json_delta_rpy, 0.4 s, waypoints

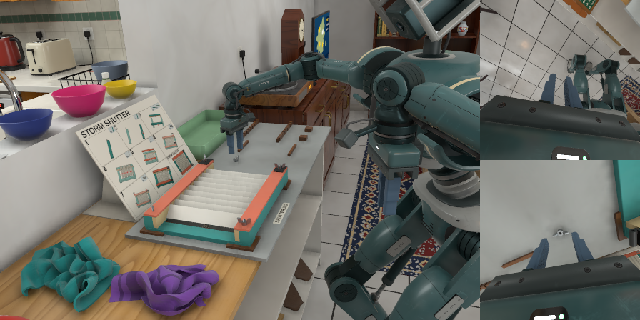R 469 -475 65, 0 0 -100, 62 79 0, 46. L 255 329 253, 0 0 -100, -8 -100 0, 18. Base. Camera 541 941 616, -6 -92 -39, -100 8 -5

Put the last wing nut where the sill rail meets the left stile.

{"right": {"position": {"x": 1.3, "y": 0.0, "z": -35.8}, "rotation": {"roll": -0.1, "pitch": 0.0, "yaw": -1.7}}, "left": {"position": {"x": 0.1, "y": 0.1, "z": 0.0}}}
